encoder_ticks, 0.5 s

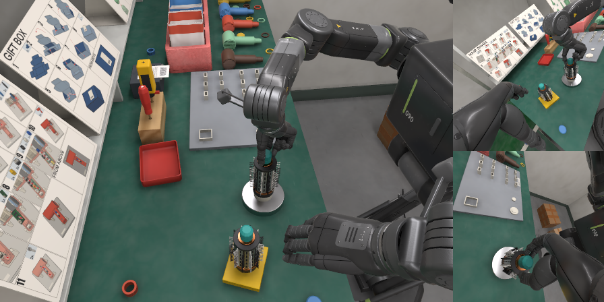R joints 110 -1 -99 59 -64 115 11, 475 5 186, 15 18 -97, -65 -73 -23, 34, tips 15 22 124, 23 71 126, 6 71 125, -10 41 63, -22 40 57. L joints 95 57 -47 79 101 -101 -5, 466 339 333, -11 -15 -98, -80 60 0, 96, tips 15 12 123, 21 -106 124, 4 -106 125, -13 -107 122, -28 -104 102. Torso joints 321. Base. Camera 654 557 840, -10 -67 -74, -98 18 -3
3300,2033,922,2714,1317,3355,2178,34,15,22,124,23,71,126,6,71,125,-10,41,63,-22,40,57,3132,2700,1515,2952,3197,897,1996,96,15,12,123,21,-106,124,4,-106,125,-13,-107,122,-28,-104,102,321,0,0,2048

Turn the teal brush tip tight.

3387,2110,863,2962,1136,3181,1484,34,15,22,124,23,71,126,6,71,125,-10,41,65,-21,40,59,3132,2699,1515,2950,3196,897,1996,96,15,12,123,21,-106,124,4,-106,125,-13,-107,122,-28,-104,102,321,0,0,2048
